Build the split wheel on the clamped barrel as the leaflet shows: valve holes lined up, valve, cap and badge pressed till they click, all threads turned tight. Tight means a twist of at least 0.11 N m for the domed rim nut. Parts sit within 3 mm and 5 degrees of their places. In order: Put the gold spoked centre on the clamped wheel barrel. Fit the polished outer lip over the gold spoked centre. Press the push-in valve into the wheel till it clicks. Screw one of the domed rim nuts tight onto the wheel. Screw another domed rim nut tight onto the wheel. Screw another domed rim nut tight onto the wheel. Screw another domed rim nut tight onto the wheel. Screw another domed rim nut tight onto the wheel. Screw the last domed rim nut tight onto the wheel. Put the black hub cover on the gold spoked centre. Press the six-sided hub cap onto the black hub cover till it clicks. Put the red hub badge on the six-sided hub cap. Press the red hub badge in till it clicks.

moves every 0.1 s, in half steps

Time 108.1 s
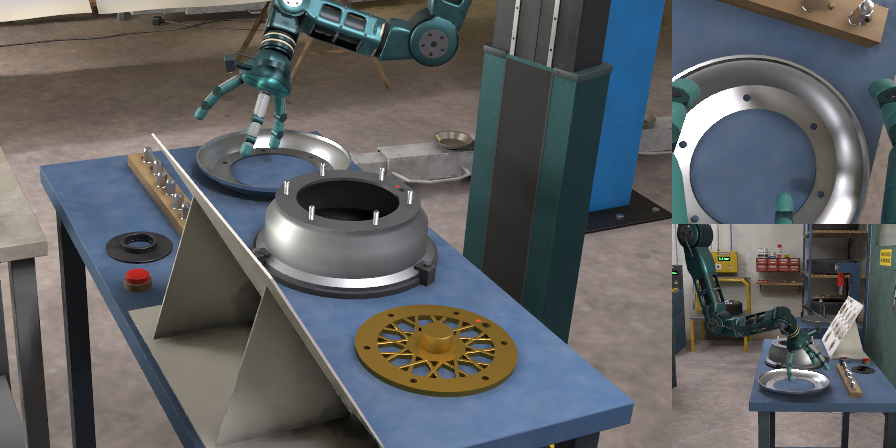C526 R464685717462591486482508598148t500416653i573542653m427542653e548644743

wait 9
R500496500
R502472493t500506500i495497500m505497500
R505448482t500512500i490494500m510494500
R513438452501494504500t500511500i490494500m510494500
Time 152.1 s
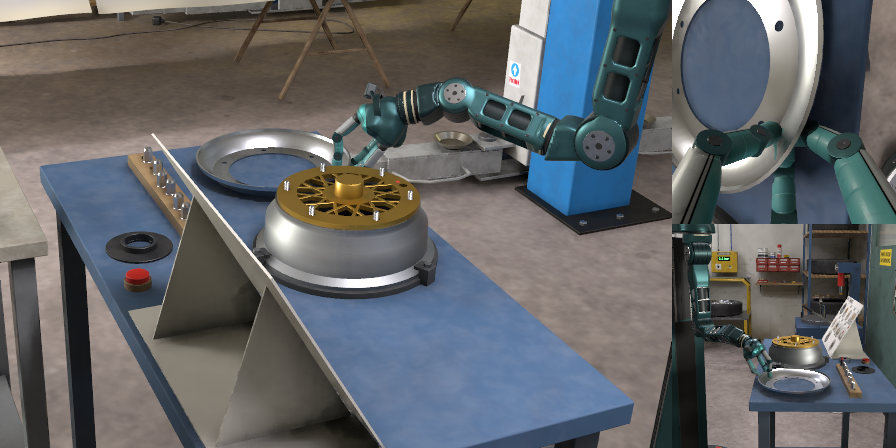C526 R510698716443582508581558489000t500489652i506503651m495503650e616664679

hold
hold
hold
R502492499499498504500
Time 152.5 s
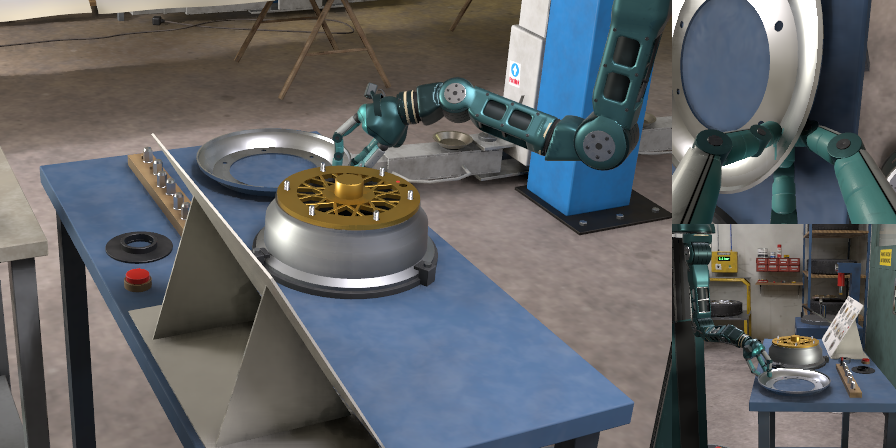C526 R511698716442581508581558489000t500489652i506503651m495503650e616664679

R502484499501498512500
R502476499502500520500
R502470499504500528500
R504464499505500532500
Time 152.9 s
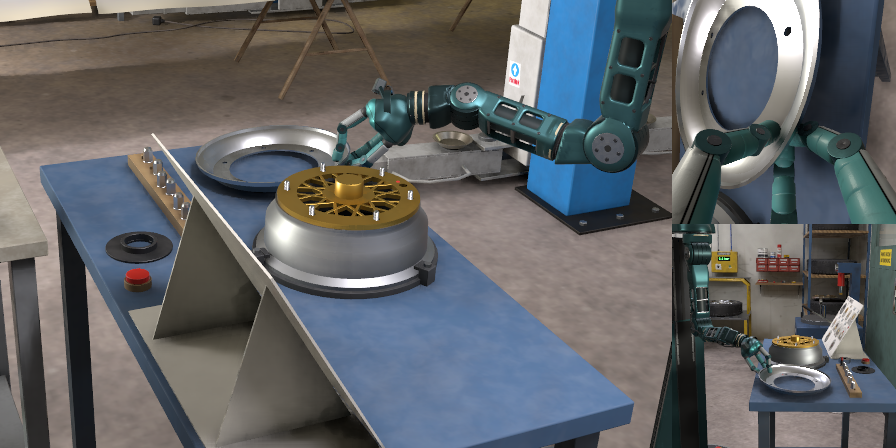C526 R511694716431571509571570491000t500487653i506503651m495503650e620664677

R504458499506500536500
R504456499505500538500t500534476
R502456501506500540500
R502450501506500540500
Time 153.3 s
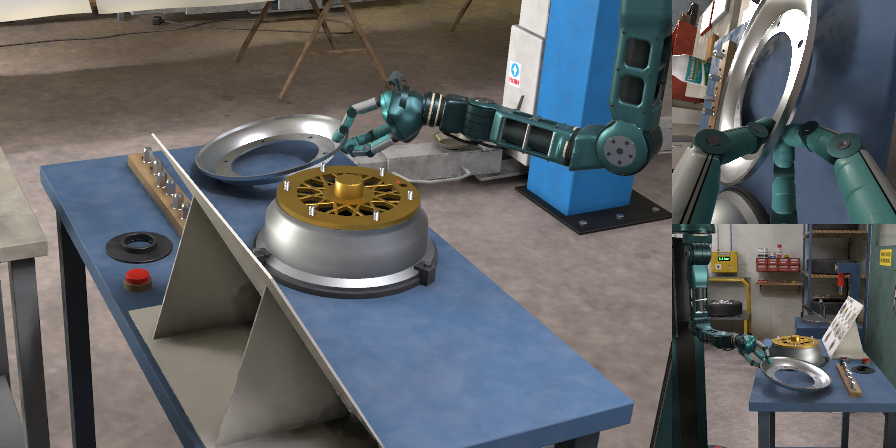C526 R511685716415552511552585493002t500484655i505503651m496503650e624664674

R502442501506500540500t500537474
R502426501504502536500m533481467
R504414501503500530500
R509410495502496520500
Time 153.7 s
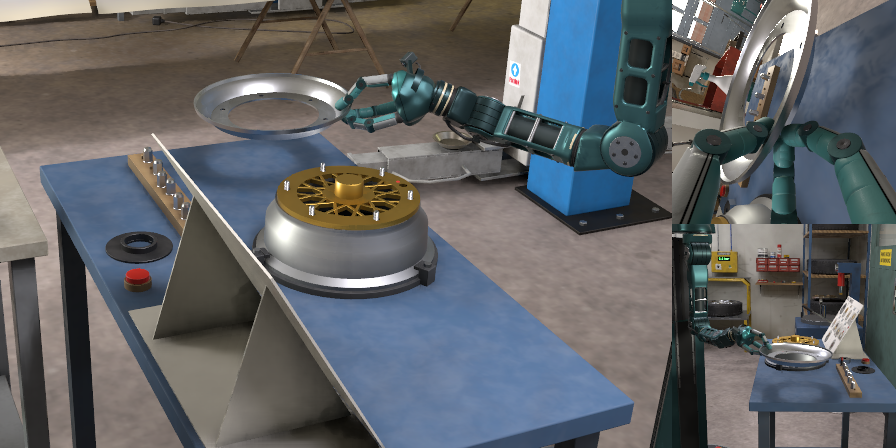C526 R511670716406533512533594495002t500484655i505503651m496503650e626664673

R516418489501490512500
R524446474500480508500
R532476461500468506500
R537492456499462504500
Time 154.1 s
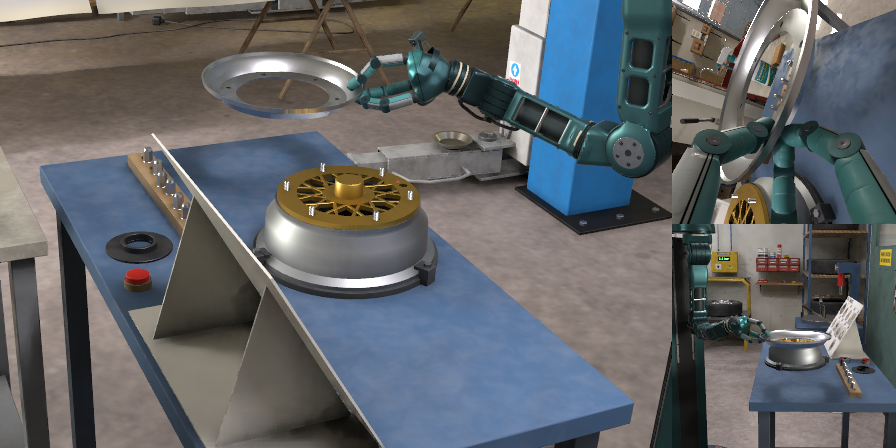C526 R516661710405530497530595501002t500484655i505503651m496503650e628664671

R533496457501462502500
R529498456499462502500
R525498457499462504500
R522498460499462504500
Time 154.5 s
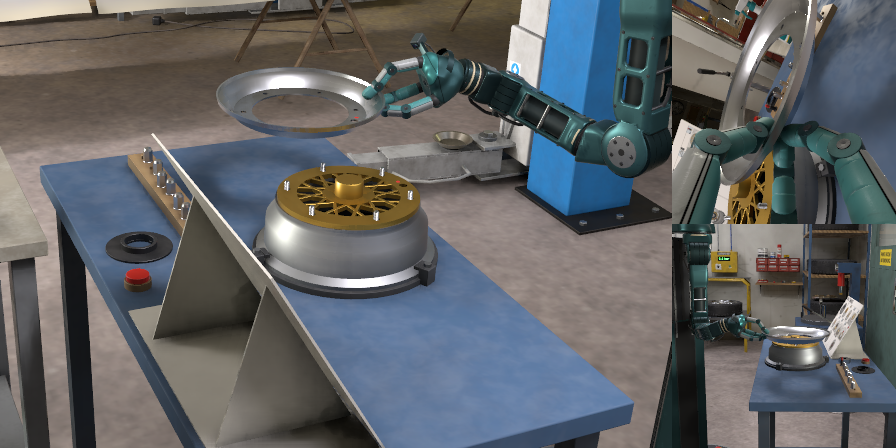C526 R522661700409531472530595509002t500484655i505503651m496503650e627664671

R518498461499462504500
R515496460497462503500
R513496459497462503500
R509498460499462502500
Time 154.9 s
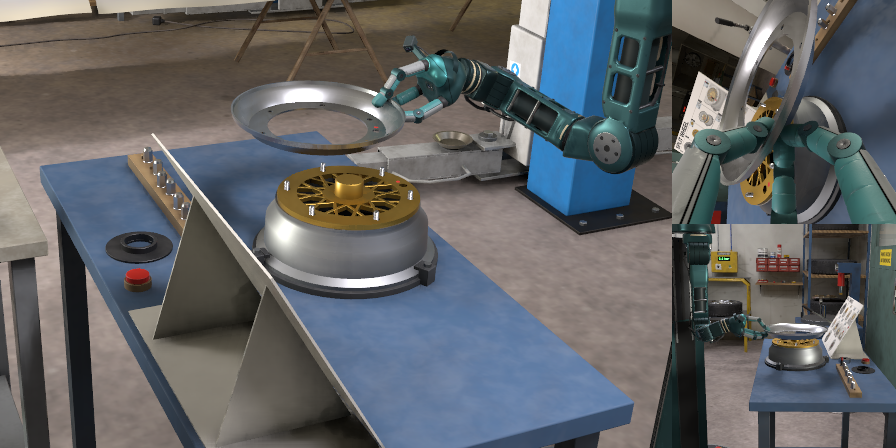C526 R526661691420531448526595516002t500484655i505503651m496503650e622664675

R507498458499462502500
R504496457497462503500
R502498458497462503500
R498498459497464503500
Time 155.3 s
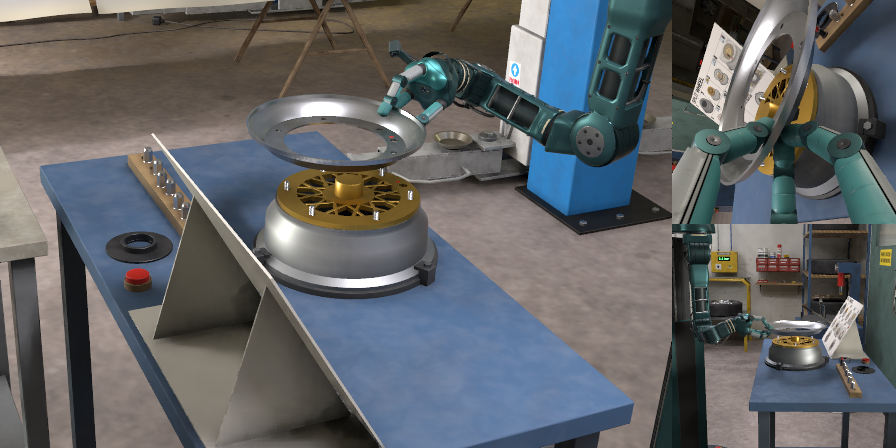C526 R527661682437531429521595523002t500484655i505503651m496503650e616664681

R496498459497468503500
R495498462497472503500
R497500468499474502500
R497512476499480502500
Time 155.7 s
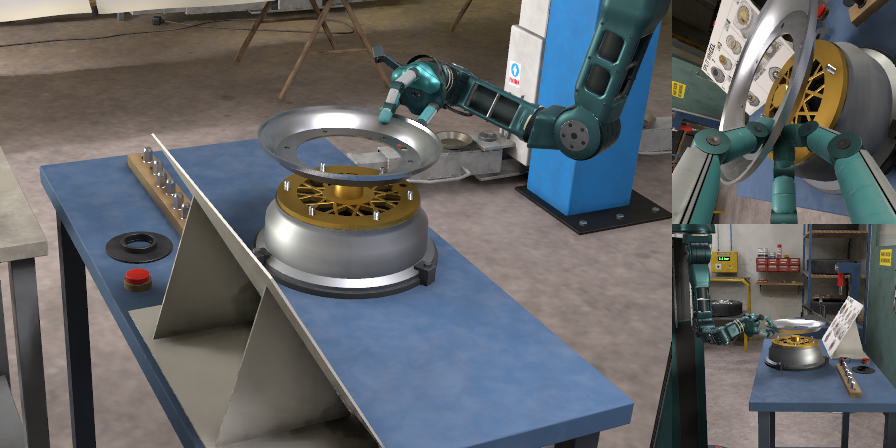C526 R526661674452531418516595527002t500484655i505503651m496503650e609663685

R499524484497486503500
R500528494
R502524499496498501500
R502514501
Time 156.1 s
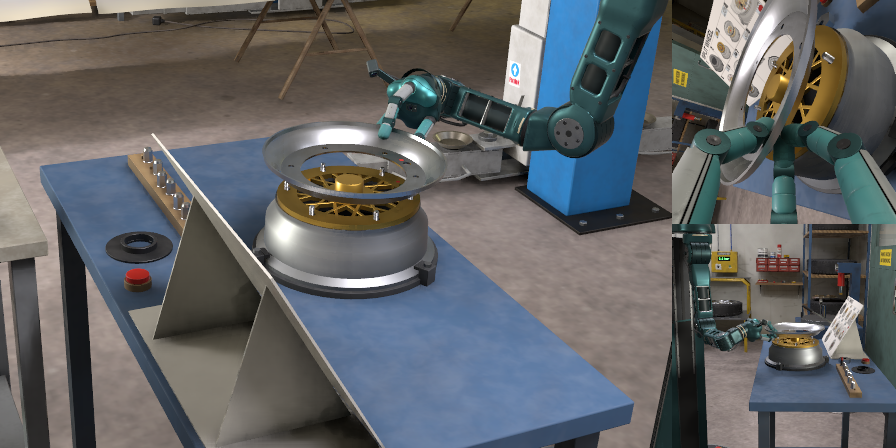C526 R526667672456530415514595527002t500484655i505503651m496503650e607663687

hold
hold
hold
R500504500494504502500
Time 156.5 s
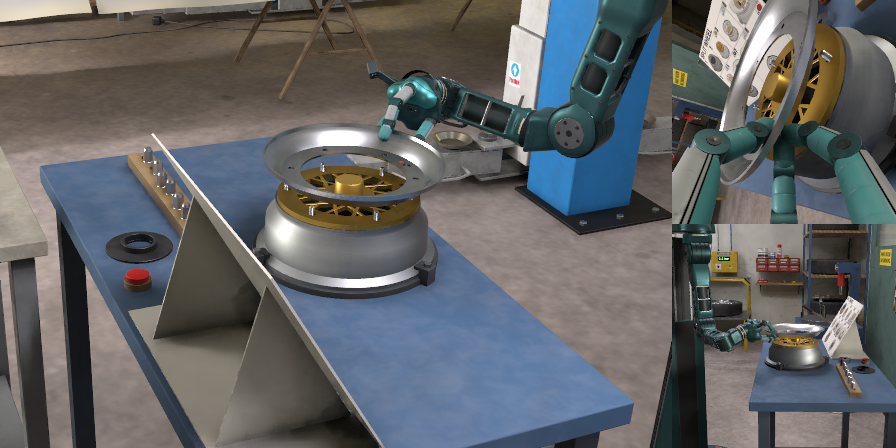C526 R526667672456530416514595527002t500484655i505503651m496503650e607663687

R500512500494506500500
R501514498494506500500
R501512498494506500500
R502508499
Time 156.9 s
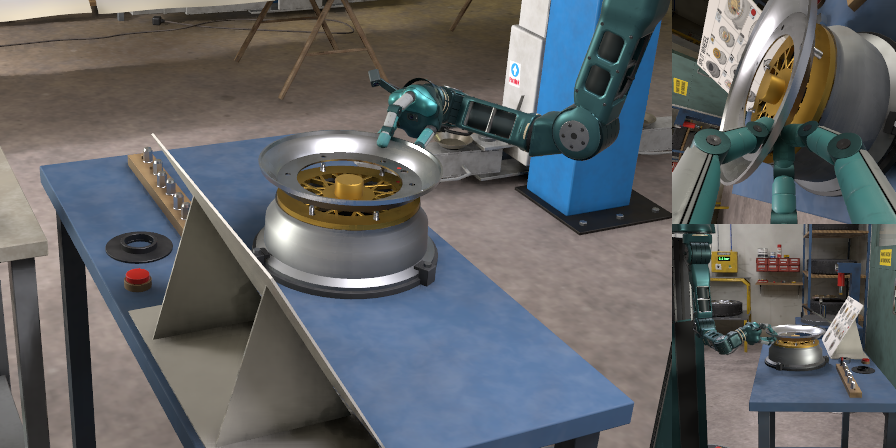C526 R526671672452529417517596524002t500484655i505503651m496503650e609663685

R500502500496502501500
hold
hold
R502500501498500501500
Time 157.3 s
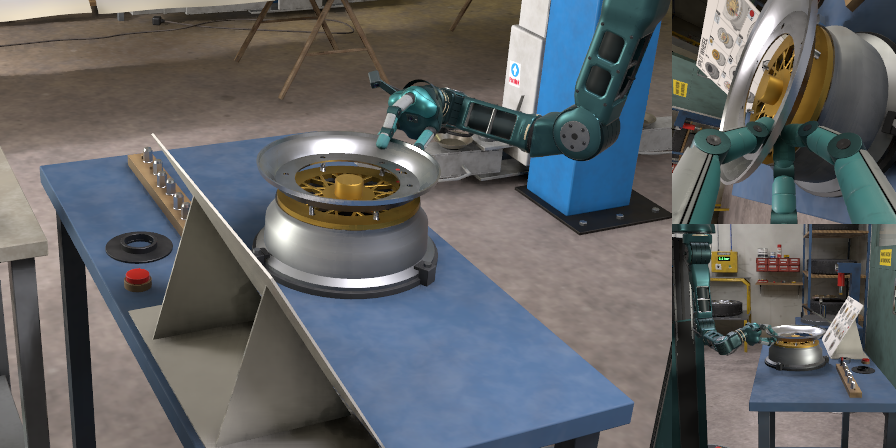C526 R526671672452529417517596524002t500484655i505503651m496503650e609663685

R502504501500498500500
R502506501
R500506500
R500506500496500501500
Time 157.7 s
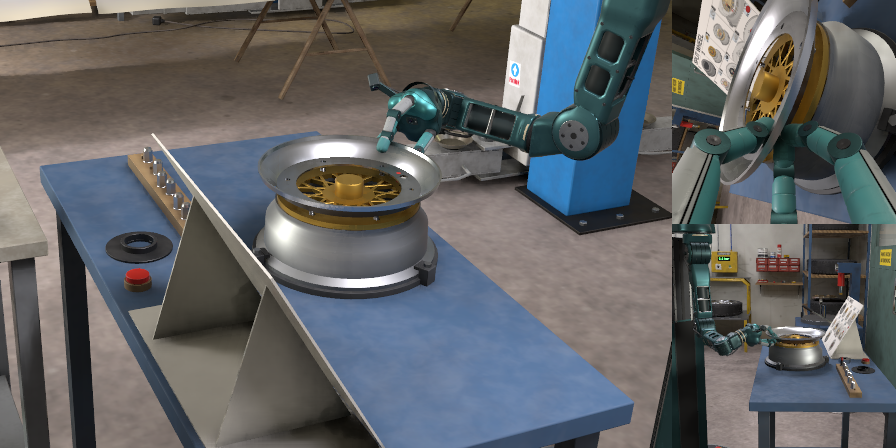C526 R526672672453531417518595525002t500484655i505503651m496503650e609663685

R500504500
R502502501
hold
hold
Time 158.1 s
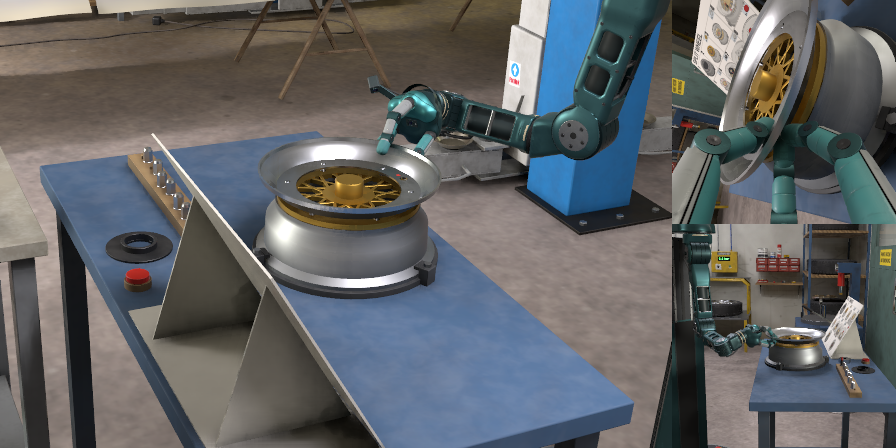C526 R526673672453531417518595525002t500484655i505503651m496503650e609663685

R500498500
hold
R500500500
R500502500
R500504500
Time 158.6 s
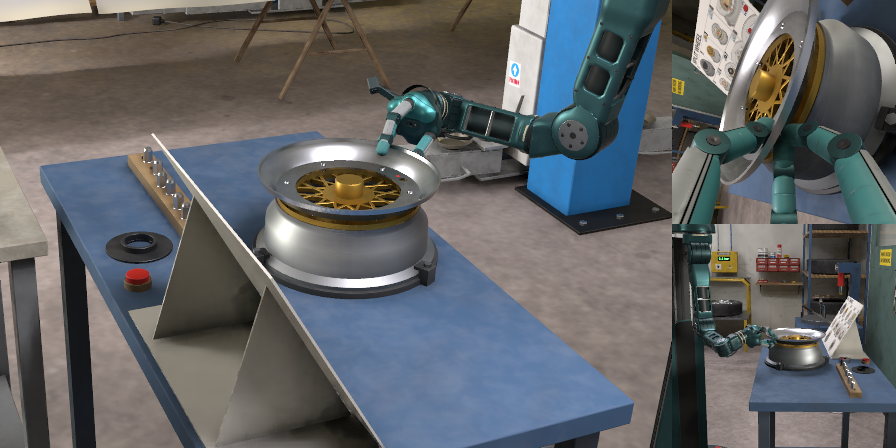C526 R526674672453531417518595525002t500484655i505503651m496503650e609663685

R502504499
R502504501
R502504501494500502500
hold
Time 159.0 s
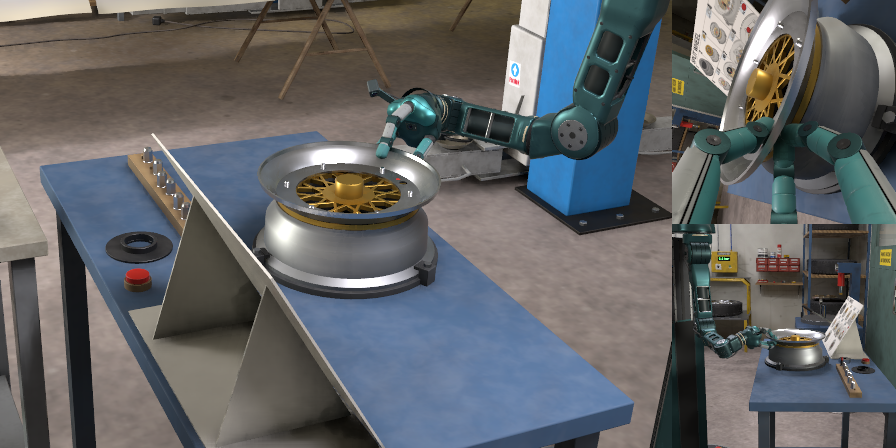C526 R526675672453530417518595524002t500484655i505503651m496503650e608663686

R500498500
hold
hold
R502500499
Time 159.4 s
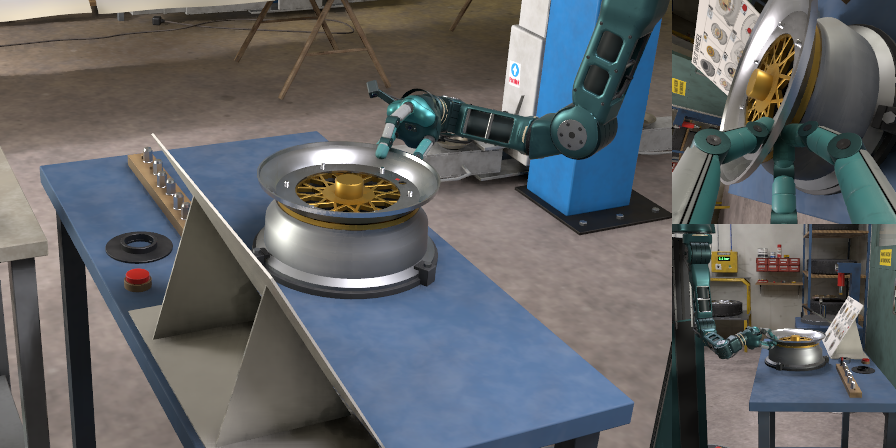C526 R526675672453530417518595524002t500484655i505503651m496503650e608663686

R502504499500500500500t500537474i466481466m532481468
Rt500529481i475485478m524486479
Rt500512492i494496494m505497495
Rt500499497i509505501m490506502
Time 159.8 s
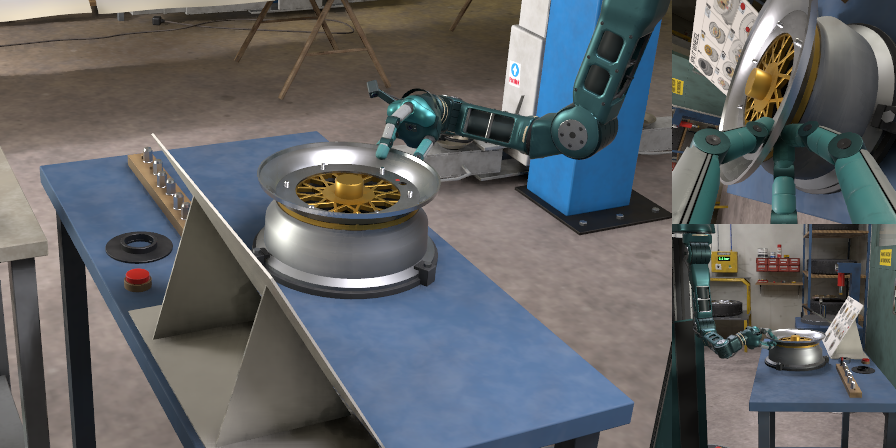C526 R526675672453531417518595525003t500483654i506503650m495503649e608663686

Rt500497498i511506502m488507503
R501502502
Rt500499499
hold
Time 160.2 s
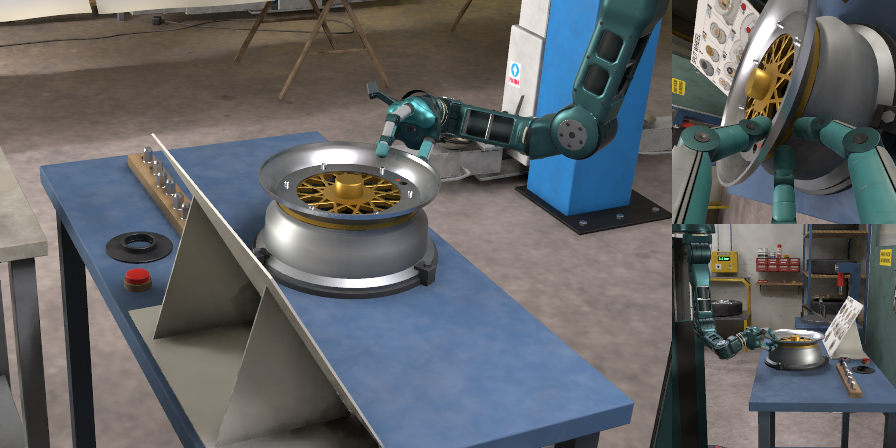C526 R526676672453530417518595524021t500480653i516509652m484509652e608663686

R501500502t500498499i503502500m497502500
R501498504t500492499i507504500m492504500
R503496503t500491499i507504500
R504492507t500495500
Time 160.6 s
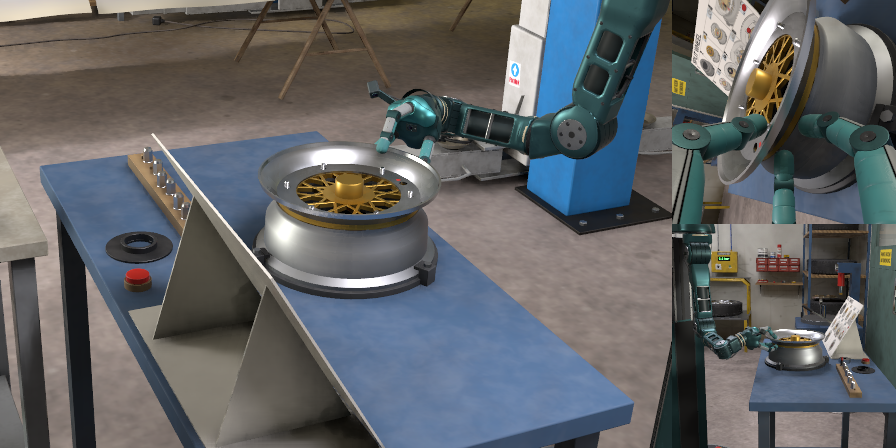C526 R526675673453530417518595524035t500473651i521512652m478512652e608663686

R507490510t500499501
R509484516t500501501
R510480520502500499500
R515472529503500497500t500501500
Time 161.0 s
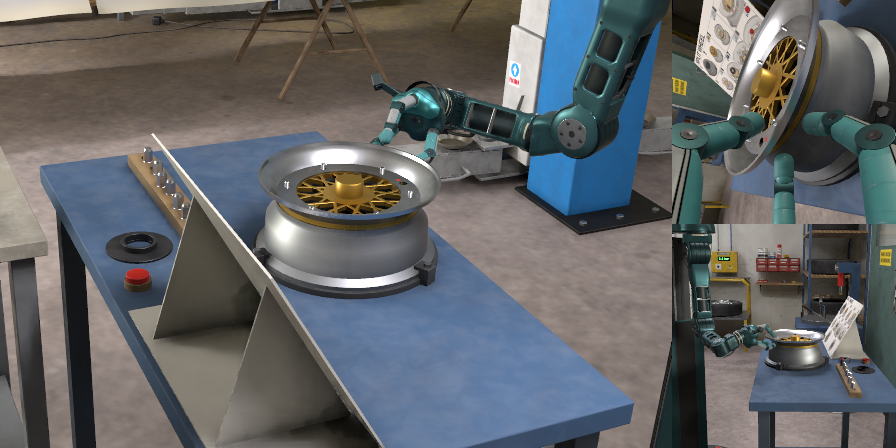C526 R528672676453530417518595524039t500472652i524514652m476514652e609663686

R520462532508502493500t500502500i498499500m502499500
R519456513522504483500t500505500i496498500m504498500
R515456487535506471500
R511458467542508465500t500505500i496498500m504498500
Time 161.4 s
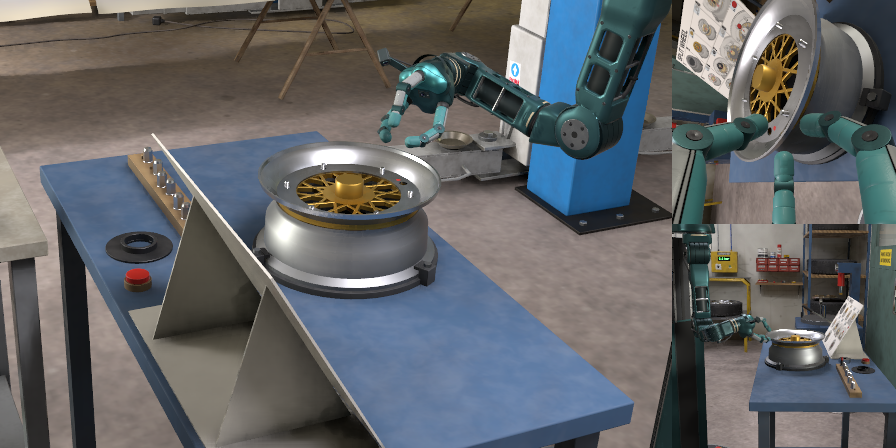C526 R531665679456548424530588538031t500476652i521512652m479512652e611663686

R508464458544508466500t500502500i498499500m502499500
R505468453547508467500t500508497i490494496m510494496
R503470453547508469500t500502500i498499500m501499500
R505472453548510473500t500506498i492495497m508496497
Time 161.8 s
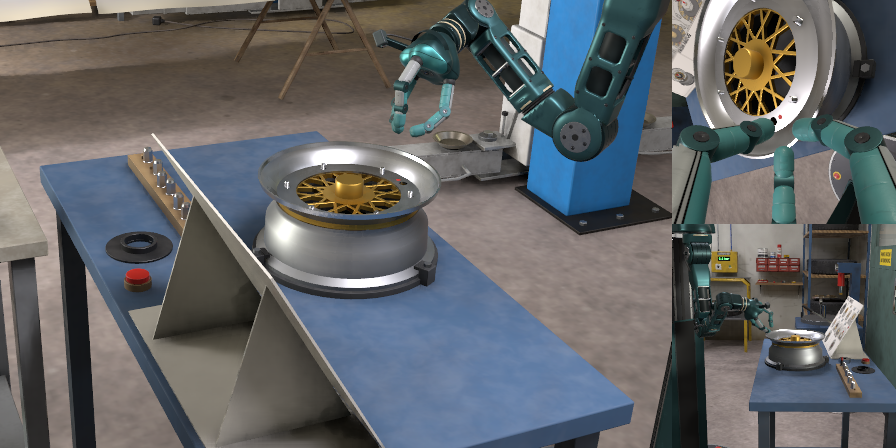C526 R533659670467579448551561561017t500482651i514508651m485508650e607663684

R506474450550512477500t500513494i484490491m516491491
R506476450547510482500t500498501i503501501m498501501
R506480450544508485500m493504504
R506490457538508489500i510506505
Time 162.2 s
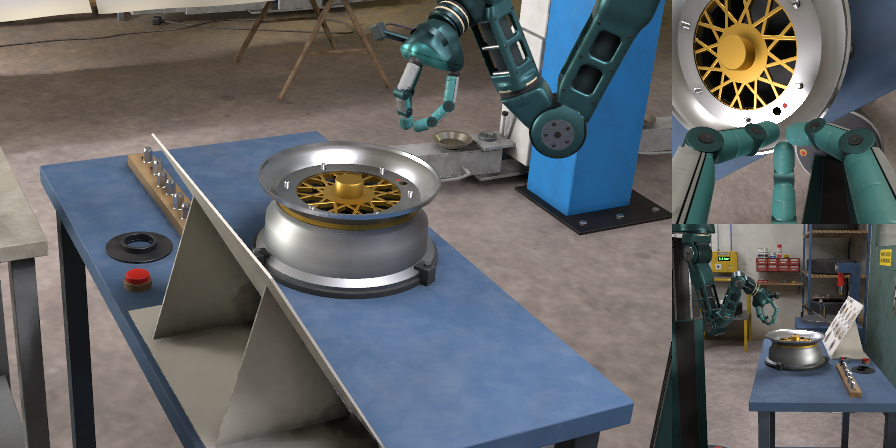C526 R535654661477595480562530572014t500484651i512507650m488507650e595660680

R506500465531506493500
R505504480518502497500
R502502493506500498500
R501500502
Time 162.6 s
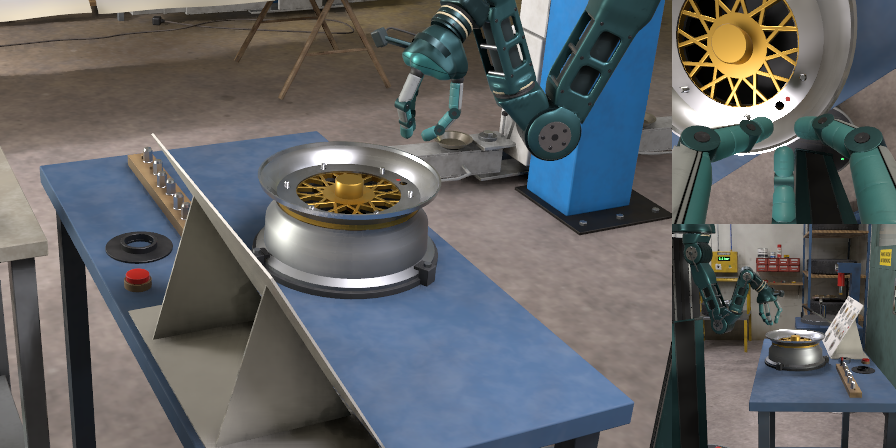C526 R536655656480598495565517574022t500480652i517510652m483510652e591659674

hold
hold
hold
B500500497
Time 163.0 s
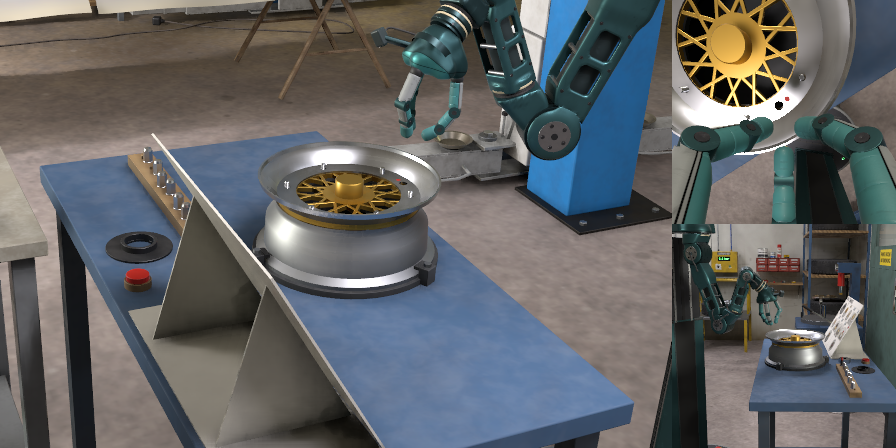C526 R536655656480598495565517574022t500480652i517510652m483510652e591659674

B500500488
B500500474
R499500504 B500500459
B500500446
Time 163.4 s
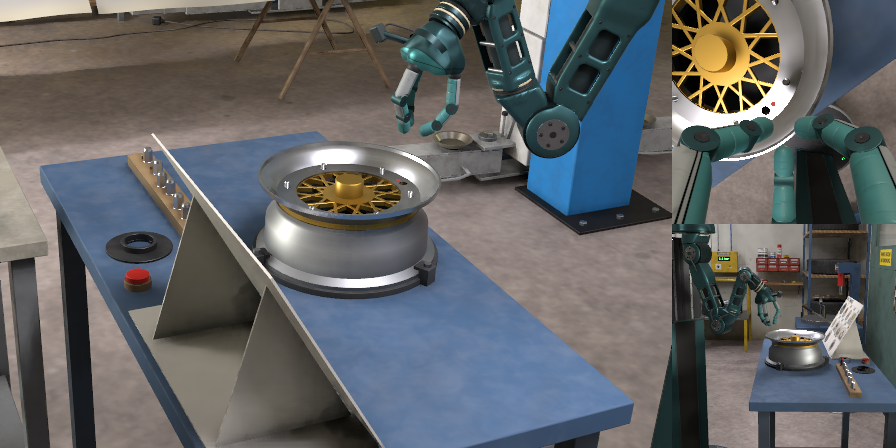C526 R535655663480598496569517570022t500480652i517510652m483510652e591659678

R501500502500502500500 B500500436
B500500429
R500500500 B500500424
R501500502 B500500422
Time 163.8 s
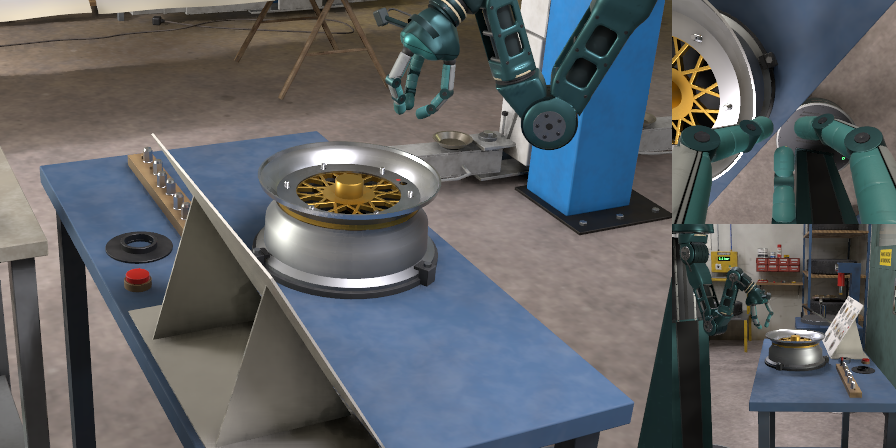C526 R536655684479598500582517554022t500480652i517510652m483510652e594659687

B500500423
B500500427
B500500433
B500500442
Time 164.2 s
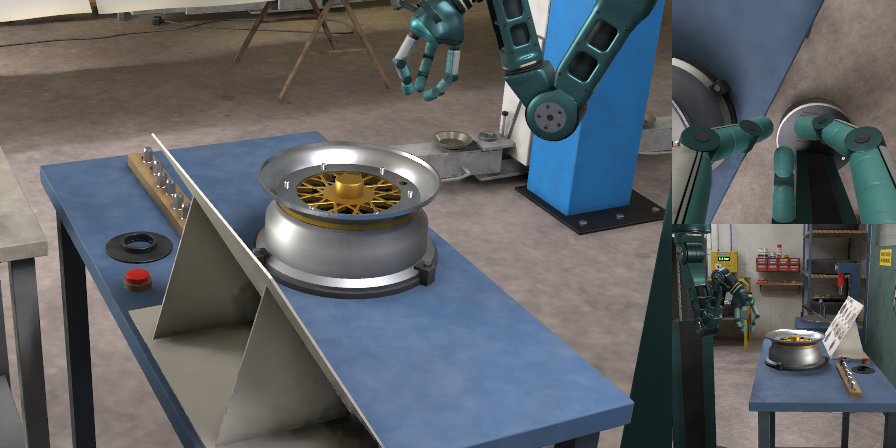C526 R541655706480598505592517536022t500480652i517510652m483510652e599659697

R499500498 B500500454
B500500467
R499500498 B500500481
R499500498 B502500493
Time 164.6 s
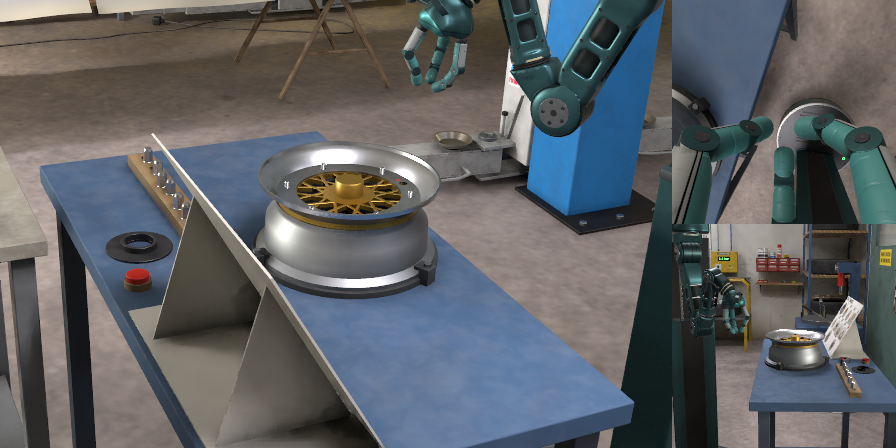C526 R546655716480598507595517526022t500480652i517510652m483510652e602659701

R499500496 B508500500
R498500499500498500500 B518500502
B529500501
B538500500
